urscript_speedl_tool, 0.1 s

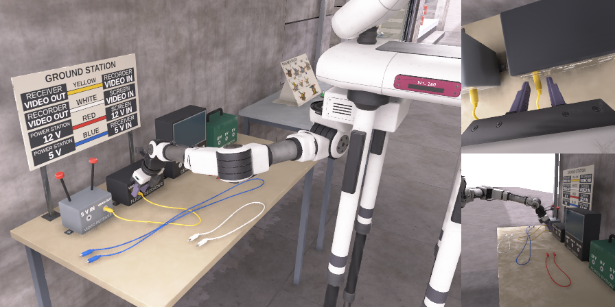R -316 725 1278, -43 86 27, 53 0 85, 34. Base. Camera 785, 1 41 91, 100 -2 0

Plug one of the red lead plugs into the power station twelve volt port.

speedl(in_tool([-0.001, 0.006, -0.042, 0.03, 0.01, -0.04]), a=5)
rq_move(177)
set_base([0.000, 0.000, 0.00])
